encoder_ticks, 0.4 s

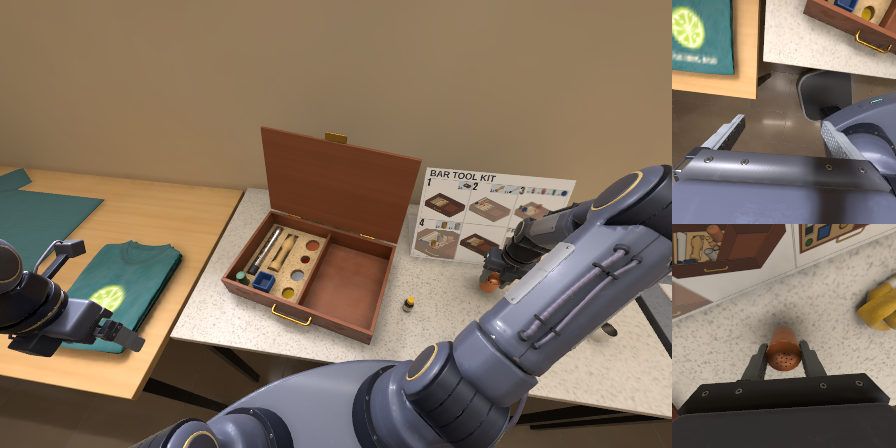R joints 55 30 0 98 -19 36 -5, 294 -557 60, 0 0 -100, -60 -80 0, 44. L joints 7 -15 -4 119 -22 73 -25, 272 329 302, 0 0 -100, -34 -94 0, 110. Torso joints 576. Base. Head -14 50. Camera 46 -20 765, 62 -15 -77, -24 -97 0
2677,2387,2042,3168,1836,2461,1990,44,2122,1878,1997,3406,1798,2876,1765,110,576,0,0,2048,1890,2617

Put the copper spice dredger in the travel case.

2532,2289,2030,3270,1804,2495,2137,36,2122,1878,1997,3406,1798,2876,1765,110,576,0,0,2048,1890,2617
